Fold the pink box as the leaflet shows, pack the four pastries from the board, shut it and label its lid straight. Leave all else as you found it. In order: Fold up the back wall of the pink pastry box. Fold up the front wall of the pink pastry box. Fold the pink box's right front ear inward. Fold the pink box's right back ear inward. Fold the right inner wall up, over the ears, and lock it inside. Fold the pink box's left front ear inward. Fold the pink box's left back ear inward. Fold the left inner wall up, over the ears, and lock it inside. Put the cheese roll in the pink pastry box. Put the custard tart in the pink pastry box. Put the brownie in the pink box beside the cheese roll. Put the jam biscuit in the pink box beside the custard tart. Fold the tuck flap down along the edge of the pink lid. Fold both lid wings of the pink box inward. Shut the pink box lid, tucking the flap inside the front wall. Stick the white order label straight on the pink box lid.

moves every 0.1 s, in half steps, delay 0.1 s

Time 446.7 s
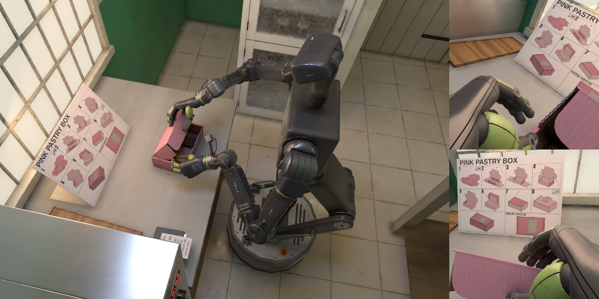C556 R467776471469573439406484529042t515519624i521575625m504576626r488578622l473579609e550771551 L468786434442555561573500569020t515471624i524436626m507436625r490459561l478461556e551797364

R527530491516502531500t496503500m500499500r499497500l500499500e538538497 L490488432484518501500t500503500i500497500m500497500r500500502
R524532492520504528500r499497499e532536489 L483484440481520502500r500500502
R522534493522506527500t499501500e531538482 L480484447477522502500t500502500i500498500m499498500r500500502
R520536492523508525500e528540476 L478482451477522502500
R519536494524510523500r500497500 L478482451477522502500t500502500i500498500m500498500
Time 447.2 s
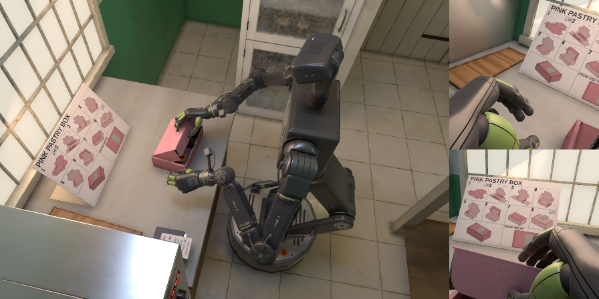C556 R473783469447571453415454526041t515519624i521575625m504575626r487577621l473578609e559781548 L465783418453565559584513553026t515474624i524432626m506432625r490459565l479461559e549780341

R516536495523510521500 L478484451477522502500r500501501
R516536495520510517500t499499500i500502500m500502500r501498500l500501500 L484486461483518503500
R513532496516510508500t499498500r501499500 L493492483
R513526496513512497500t499496500i500504500m500504499r501501500l500504500
R511518496511512488500t499496500m500504499r500501499 L501498503
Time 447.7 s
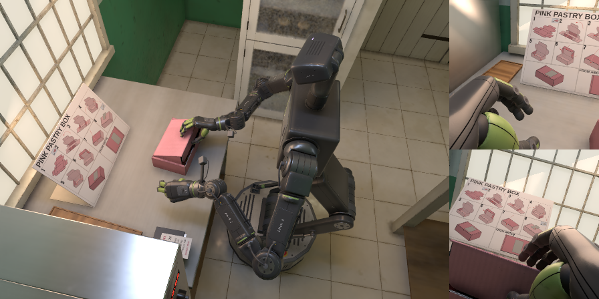C556 R476792467434570472425438523046t515516624i521577625m504577626r488578622l473579609e563789541 L461780408460572556590520538030t515475624i524431626m507431625r490460566l479461559e548768331

R509514496508510479500t499495500i500504500m500505500r500503499l500505500
R510514494506508479500t499496499m500502500
R511518496503506481500t501497500i500504500m500502500r499502500l500503500e486500484
R510524498499504484500e495500493
R509526500497502487500t501499500i500503500m500501500r499501500l500502500e502502496
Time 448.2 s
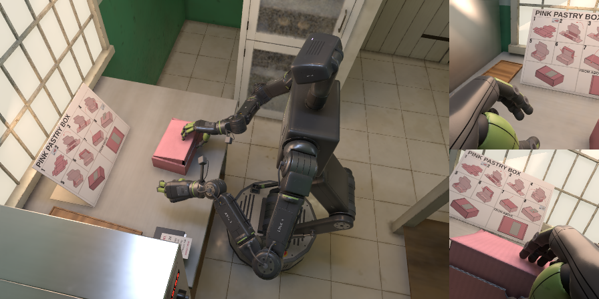C556 R479797466445581481417450525058t514510624i521582625m504585625r488585621l473585609e560790536 L461780408460572556590520538030t515475624i524431626m507431625r490460566l479461559e548768331

R509528500496500489500e505504498
R509522500497500492500
Rr500498500
R506494501m500497500r500496501
R513470502m500495500r500494501
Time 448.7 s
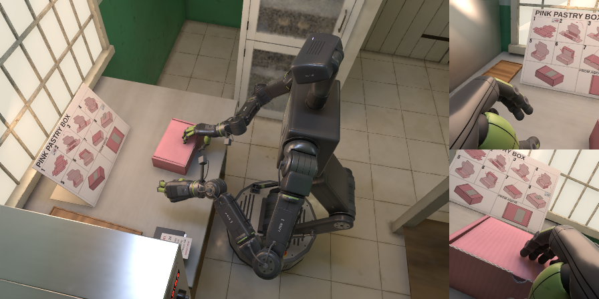C556 R481801466450584480414455526061t515510624i521584625m504588625r488589621l473587609e561790536 L461780408460572556590520539030t515475624i524431626m507431625r490460566l479461559e548768331

R518444518
R521432547m500499500r500499500e498474544
R515440568503492499500t500506500i500495500m500495500r500495500l500495500
R501456572509482496500
R492472565514476494500i500495500m500495500r500495500l500496500
